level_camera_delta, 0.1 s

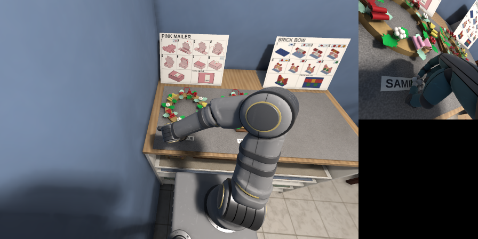R 33 626 339, 0 100 0, 68 0 74, 13, tips 14 21 90, 14 56 91, 5 37 59. Base. Camera 1504, 0 81 58, 100 0 0

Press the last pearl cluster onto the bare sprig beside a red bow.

R534461528500517500496t500503499i500497499m500500498 B500500500
